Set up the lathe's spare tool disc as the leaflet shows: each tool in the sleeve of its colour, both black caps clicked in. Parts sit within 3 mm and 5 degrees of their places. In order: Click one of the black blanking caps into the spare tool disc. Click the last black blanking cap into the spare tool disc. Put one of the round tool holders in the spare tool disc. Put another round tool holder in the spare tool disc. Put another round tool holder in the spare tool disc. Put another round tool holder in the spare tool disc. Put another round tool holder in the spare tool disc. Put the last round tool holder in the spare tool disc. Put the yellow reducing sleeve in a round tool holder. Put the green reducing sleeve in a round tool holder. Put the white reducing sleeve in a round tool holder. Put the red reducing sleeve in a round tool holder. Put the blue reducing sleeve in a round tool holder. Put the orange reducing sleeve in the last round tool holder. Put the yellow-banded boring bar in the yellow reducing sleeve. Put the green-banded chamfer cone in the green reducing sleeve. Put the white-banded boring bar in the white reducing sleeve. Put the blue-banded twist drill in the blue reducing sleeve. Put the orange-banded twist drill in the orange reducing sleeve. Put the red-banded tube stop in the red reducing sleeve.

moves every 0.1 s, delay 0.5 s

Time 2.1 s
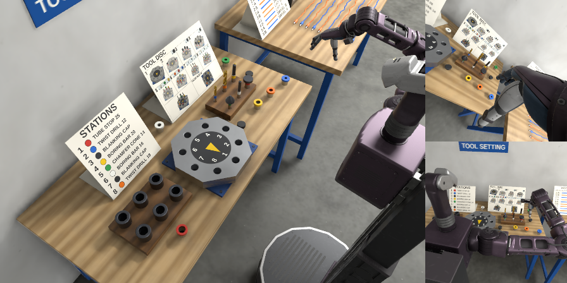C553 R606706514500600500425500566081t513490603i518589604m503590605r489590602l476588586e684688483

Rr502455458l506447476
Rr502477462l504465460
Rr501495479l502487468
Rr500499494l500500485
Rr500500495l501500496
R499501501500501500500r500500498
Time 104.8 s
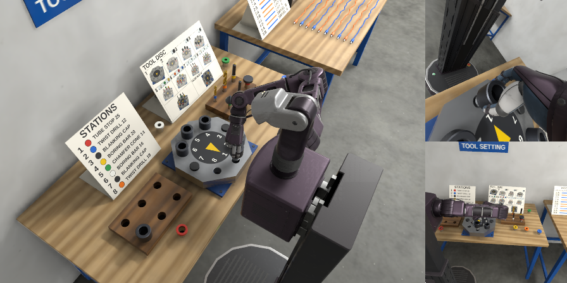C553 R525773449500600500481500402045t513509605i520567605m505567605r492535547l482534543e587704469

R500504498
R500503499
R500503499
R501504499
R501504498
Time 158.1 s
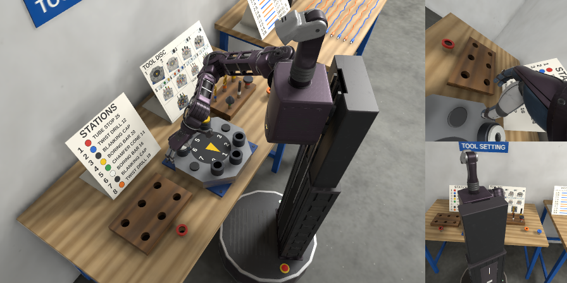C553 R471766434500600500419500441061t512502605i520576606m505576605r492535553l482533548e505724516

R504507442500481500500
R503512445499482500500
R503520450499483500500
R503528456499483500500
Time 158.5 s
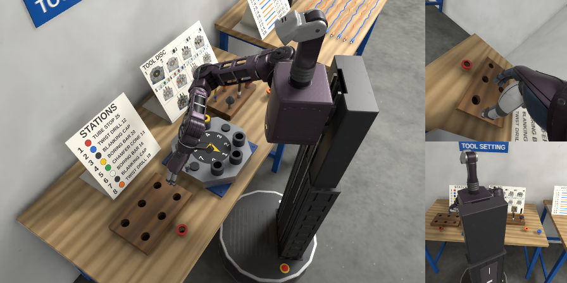C553 R472766410500600500437500422061t513503605i520576606m505576605r492534555l482532549e496724498

R502535470499485501500
R502537483499487501500
R501533494500492501500
R501525499
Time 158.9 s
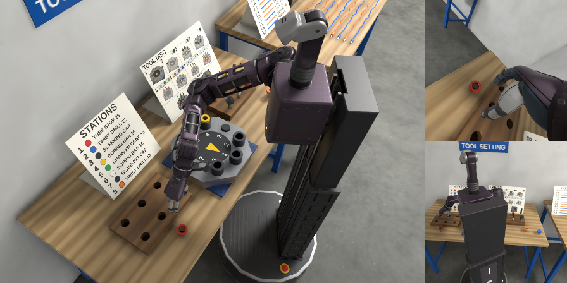C553 R473770387501600500460501408061t513503605i520576606m505576605r492533556l482532550e492723477

R500515500500499500500
R500507500
hold
hold
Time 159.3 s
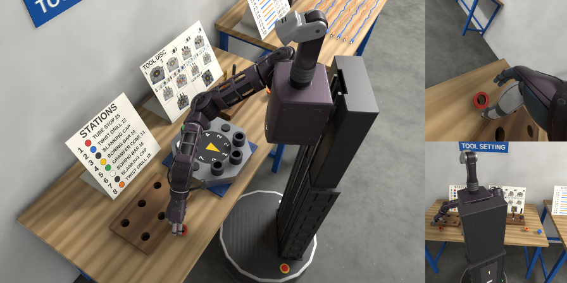C553 R474784376500600500480500402061t513503605i520576606m505576605r492533556l482532550e495727462

hold
R500506500
R500512500e508511498
R501515500e508512497
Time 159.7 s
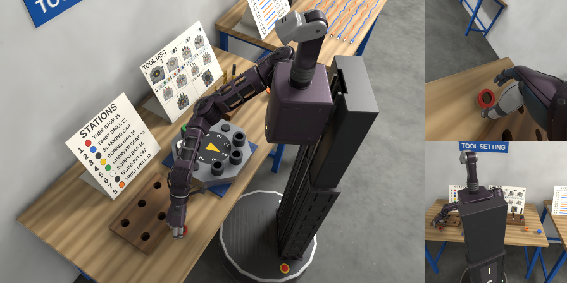C553 R474789376500600500481500402061t513503605i520576606m505576605r492533556l482532550e497730460

R501513500
R500508500
hold
hold
hold
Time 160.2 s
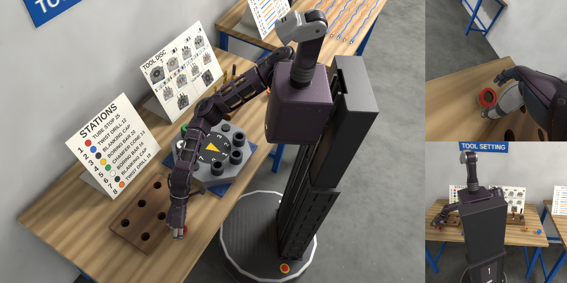C553 R473792376500600500481500402061t513503605i520576606m505576605r492533556l482532550e498732459

Rt500511500i499489500m500488500
hold
Rt500510500i500490500m500488500
Rt500510500i500488500m500488500
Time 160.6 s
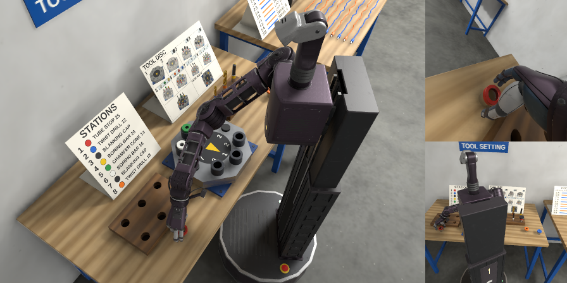C553 R473796376500600500481500402061t513503605i520576606m505576605r492533556l482532550e500734458

Rt500510500i500488500m500495500
Rt500504499i500499499m500498499r500500499
Rt501515497i499496498m499494497r500500498l500501499
Rt502523494i499492497m499490496r500500497l501500498
R501496500t501518496i499493498m500491497
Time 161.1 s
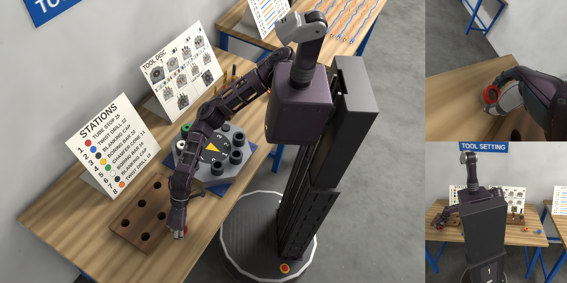C553 R473796376500600500481500402040t513512605i520566606m505564605r492533556l482532550e500734458

R501489499t501520495i499489498m500488497r500500497l501500498
R500479499i499488498l500500498
R500471500t501520495r500500498
R500462501t501522495m500487496r500500498l500500498
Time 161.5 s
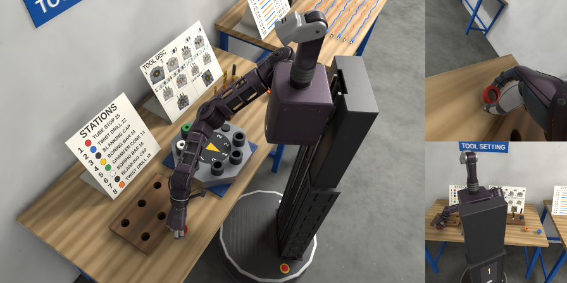C553 R473796376500600500481501402036t513514605i520563605m505562606r492533555l482533549e500734458

R501455503500498500500t501526493i498487497m500487495r500500498
R501454507500497500500t502528492i498486497m500486495r500500498l500501498
R501457515500496500500r500501498
R501465524500496500500
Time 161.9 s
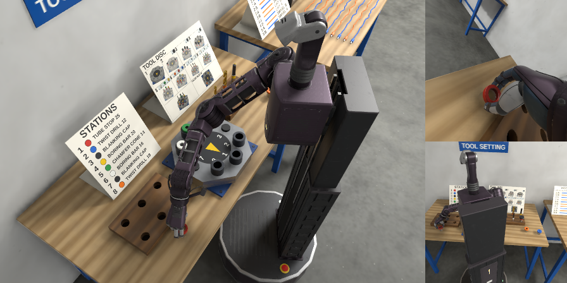C553 R473792376500600500481500402035t513515604i520562605m505562606r492533552l483533547e499732459

R501474532500496500500e491486534
R500485540500496499500e495490540
R500493546500495499500r499501499l500501499
R500498545500495499500
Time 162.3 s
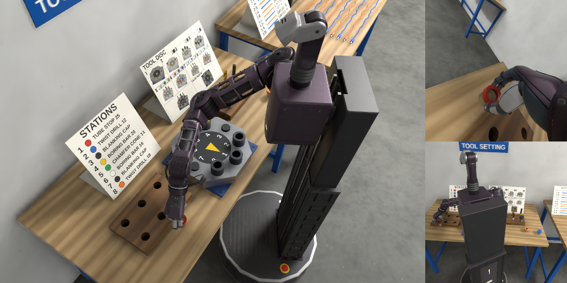C553 R473775377500600500483500401034t513514605i520561605m505561605r492533550l482533545e493725464

R501500540500496500500
R501500531500497500500
R501500522
R501500512501498499500
